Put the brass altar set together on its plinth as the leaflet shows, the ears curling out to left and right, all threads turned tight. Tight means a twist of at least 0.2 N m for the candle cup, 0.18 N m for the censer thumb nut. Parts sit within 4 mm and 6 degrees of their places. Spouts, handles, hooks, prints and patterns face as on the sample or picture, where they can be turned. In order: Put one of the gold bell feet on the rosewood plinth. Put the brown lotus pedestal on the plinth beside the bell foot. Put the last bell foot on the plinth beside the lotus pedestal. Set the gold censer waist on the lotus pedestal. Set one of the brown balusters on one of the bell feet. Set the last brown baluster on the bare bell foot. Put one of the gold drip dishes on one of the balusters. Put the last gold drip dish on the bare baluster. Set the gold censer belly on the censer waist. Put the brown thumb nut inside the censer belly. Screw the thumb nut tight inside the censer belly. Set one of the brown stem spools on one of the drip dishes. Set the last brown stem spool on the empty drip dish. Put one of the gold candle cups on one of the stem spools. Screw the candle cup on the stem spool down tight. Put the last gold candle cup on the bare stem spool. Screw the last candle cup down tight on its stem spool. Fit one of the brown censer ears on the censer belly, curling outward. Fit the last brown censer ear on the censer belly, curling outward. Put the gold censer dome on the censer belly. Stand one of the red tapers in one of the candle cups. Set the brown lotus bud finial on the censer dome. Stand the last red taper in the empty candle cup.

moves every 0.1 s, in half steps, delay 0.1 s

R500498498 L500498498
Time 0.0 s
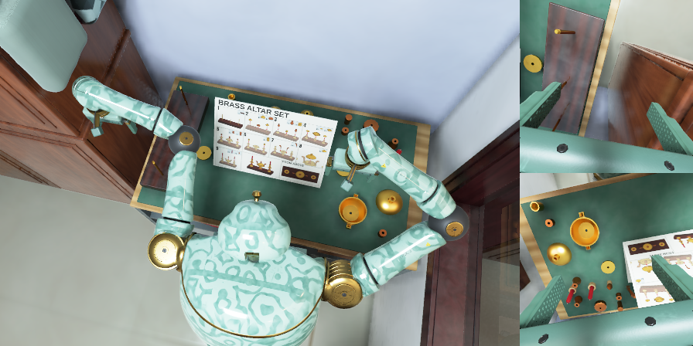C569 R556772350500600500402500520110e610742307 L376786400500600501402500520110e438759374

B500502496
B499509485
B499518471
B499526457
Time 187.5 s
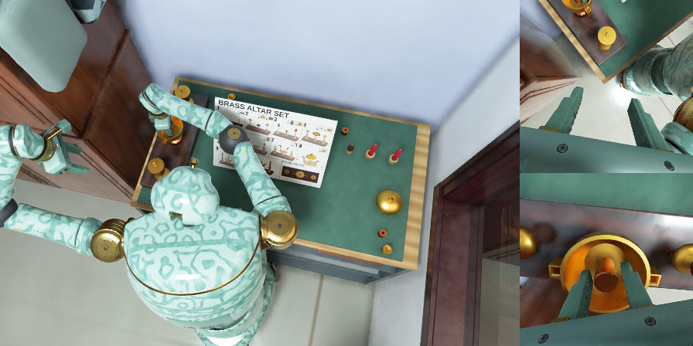C569 R409826418500600500518500402037e472778384 L366759361528595515544501410058e311761325

R501498498500394500500
R501498498500394500500
R500498500500394500500
R500498500500394500500
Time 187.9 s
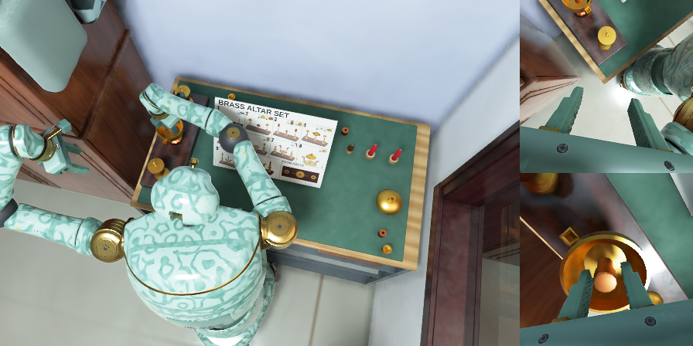C569 R409826418500600500583500444037e473775384 L366759361528595515544501410058e311761325

R499498498500394500500
R501498498500394500500
R501498498500394500500e502498499
R500500500500394500500
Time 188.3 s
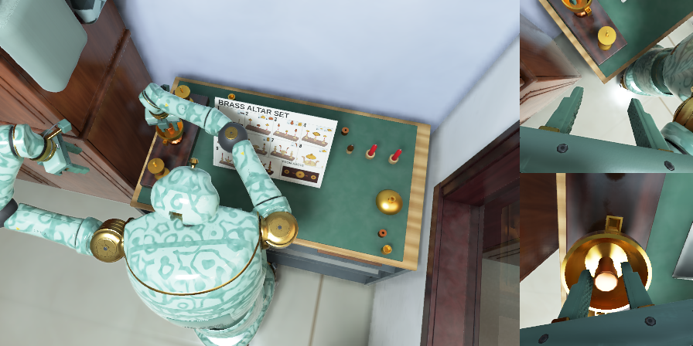C569 R409826418500600500595500530037e473773383 L366759361528595515544501410058e311761325

R500500500500394500500
R499498498500394500500
R501498498501394502500
R502498499501394502500
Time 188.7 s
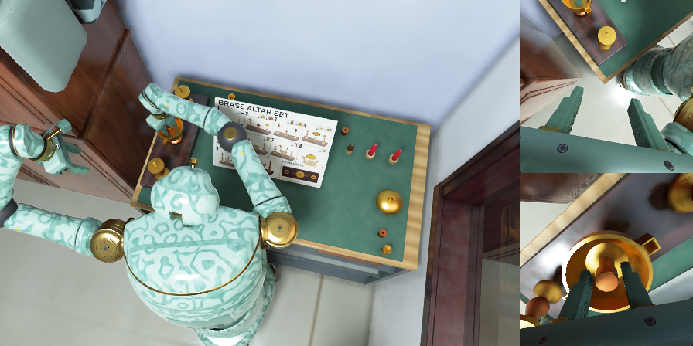C569 R409826418500600500554500584037e472772383 L366759361528595515544501410058e311761325

R502498499500394500500
R499500498500394500500
R499500498500394500500
R502498499500394500500e498500501
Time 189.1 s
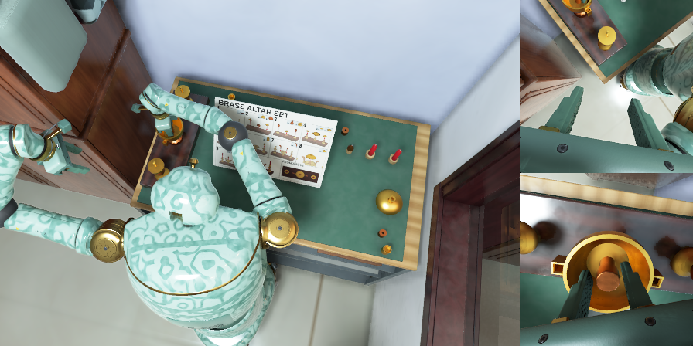C569 R409826418499600500477500597037e473770383 L366759361528595515544501410058e311761325

R500498500500394500500
R500498500500394500500
R499498498500394500500
R501498498500394500500
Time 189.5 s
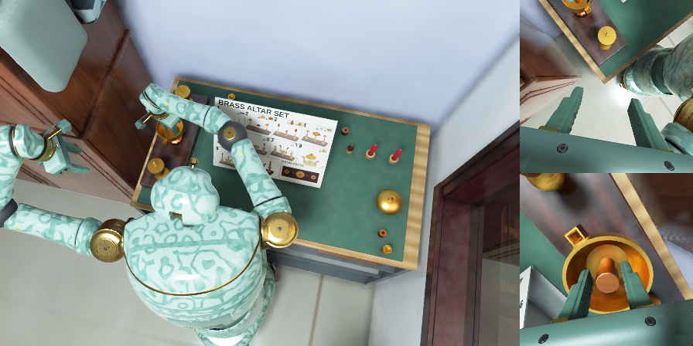C569 R409826419499600500414500551037e473770383 L366759361528595515544501410058e311761325

R501500498500398500500
R502500499500408500500
R500498500500444500500
R499498498500480500500
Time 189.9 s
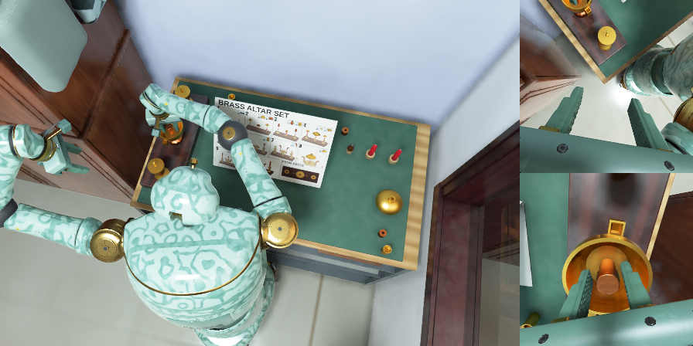C569 R409826418499600500403499474037e472768382 L366759361528595515544501410058e311761325

hold
hold
R500498500500502500484
hold
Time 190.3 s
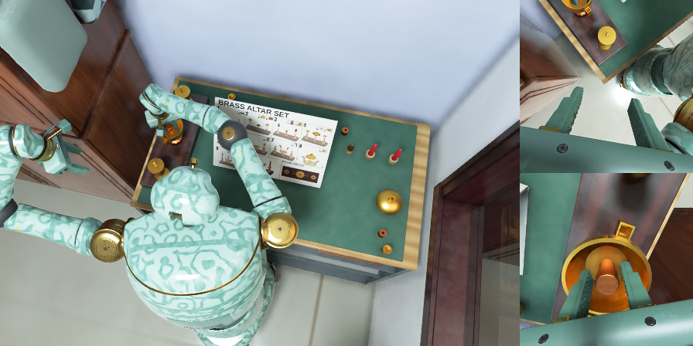C569 R409826418499600500404499470037e472768382 L366759361528595515544501410058e311761325

hold
hold
R502498499500504500494
R502498499500526500500
R502498499500554500500
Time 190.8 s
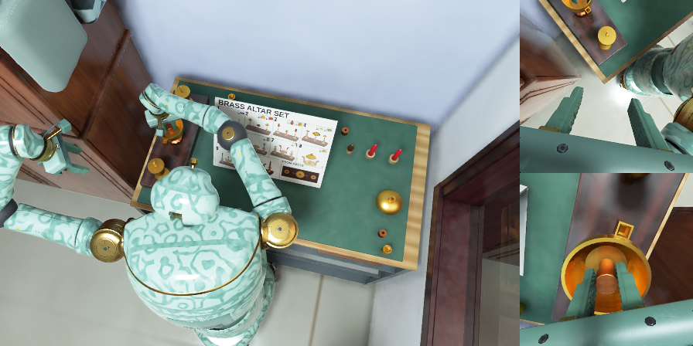C569 R409826418499600500403499474026e472768382 L366759361528595515544501410058e311761325

R502498499500580500500
R502498499500598500500
R502498499500606500500e501510504
R504498499500606500500
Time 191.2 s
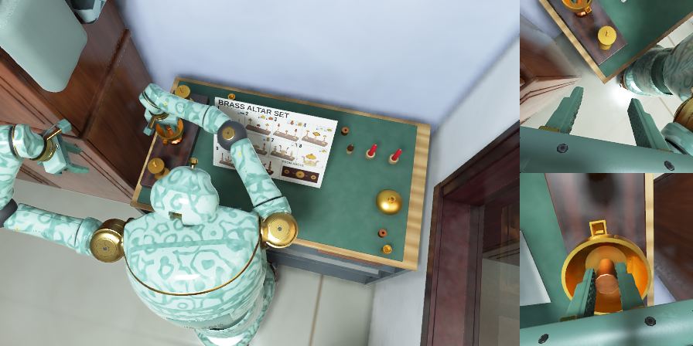C569 R409826418499600500406499535026e472769383 L366759361528595515544501410058e311761325

R504498499500606500500
R504498499500604500500
R506498498500580500500
R505498497500552500500
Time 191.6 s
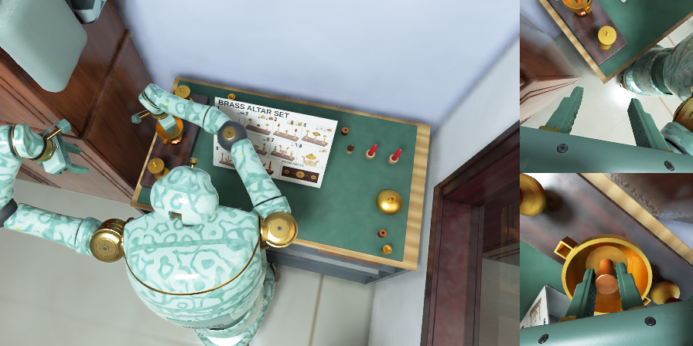C569 R408826419499600500450500586026e472770383 L366759361528595515544501410058e311761325

R505498497500538500500
R505498497500536500500
R505498497500536500500
R505498497500542500500
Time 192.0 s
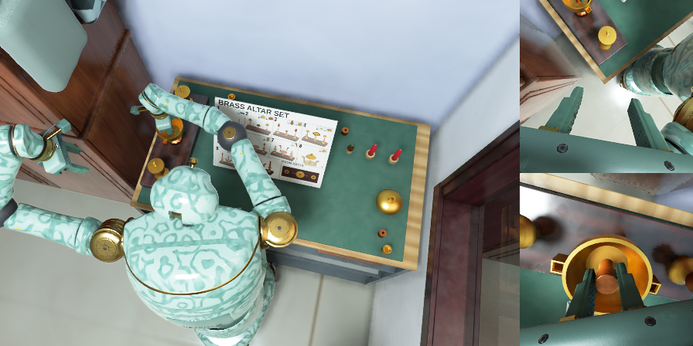C569 R408826419499600500484500599026e472771383 L366760361528595515544501410058e311761325

R505498497500566500500
R507498496500592500500
R507498496500604500500
R507498494498608501500
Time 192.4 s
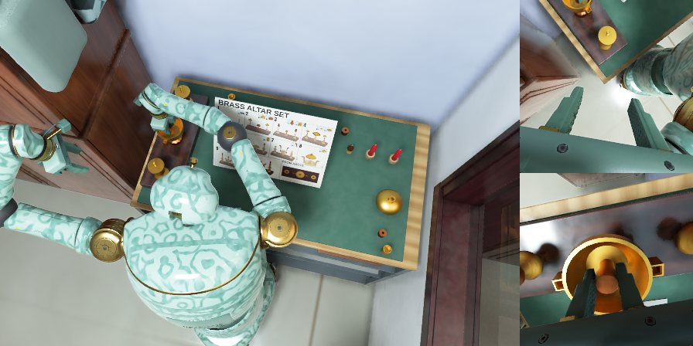C569 R408826419499600500529500596026e472771383 L366760361528595515544501410058e311761325

R507498494498608501500e503512503
R504498493498608499500e500516500
R504498493498608501500
R504498493498606501500
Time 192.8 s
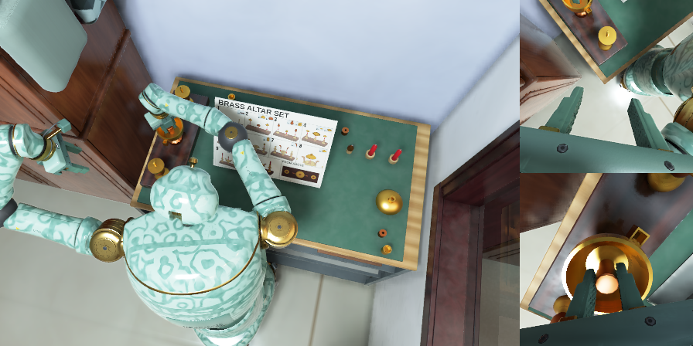C569 R409826419500600501593500537026e473774383 L366760361528595515544501410058e311761325

R504498493498606501500
R504498493498608501500
R502498491498608501500
R502498491499608502500
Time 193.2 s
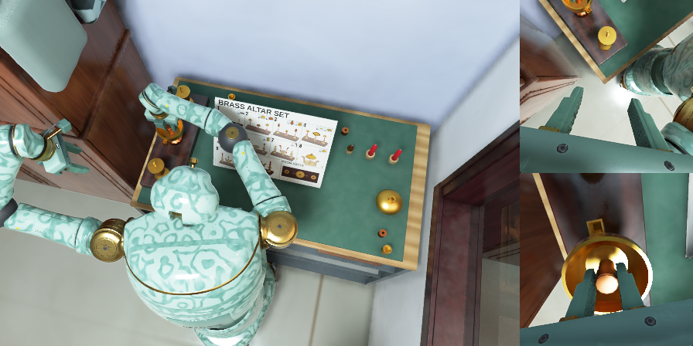C569 R409826419500600501595500469026e472775383 L366760361528595515544501410058e311761325

R500498494499608502500
R500498494499606502500
R500498494501606502500
R498498494501608502500
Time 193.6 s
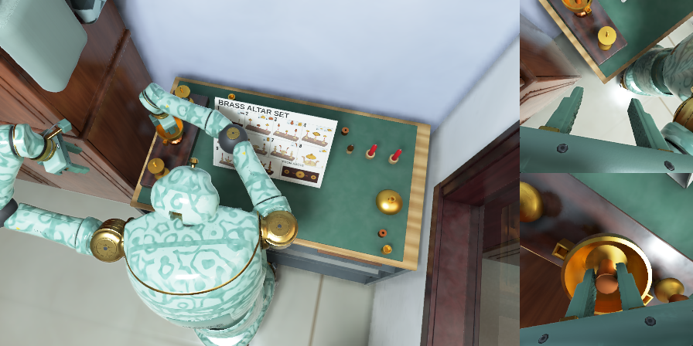C569 R409826419500600500535500406026e472777383 L366759361528595515544501410058e311761325

R498498494501608502500
R499498496501606502500
R499498496501606502500
R499498498501604502500
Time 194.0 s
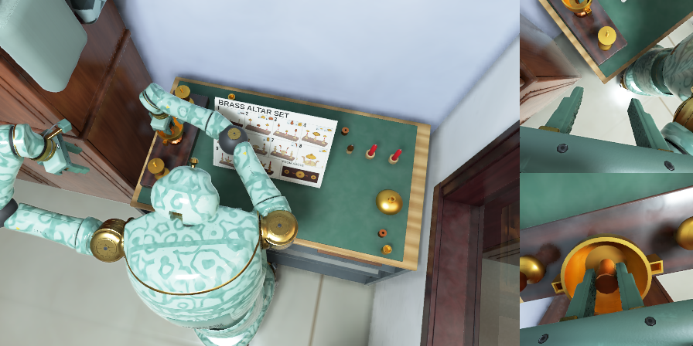C569 R409826419500600500466500406026e472779383 L366759361528595515544501410058e311761325

R499498498501586502500
R499498498502568501500e496526499
R498496501500558500500
R499496502500540500500
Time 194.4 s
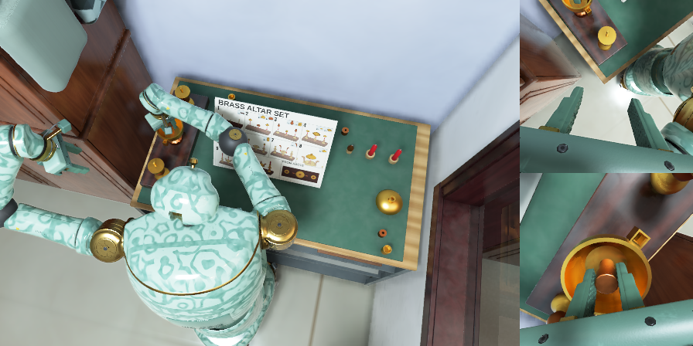C569 R409826418500600500416500446026e472782383 L366759361528595515544501410058e311761325

hold
hold
hold
R500500500500500500500
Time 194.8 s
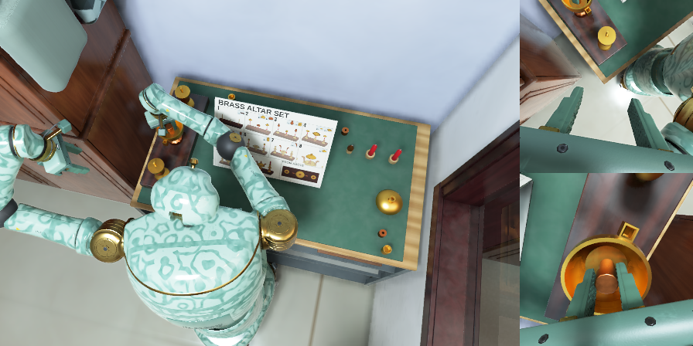C569 R409826418500600499407500462026e470786382 L366759360528595515544501410058e311761325

hold
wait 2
R500500500500500500500
hold
hold
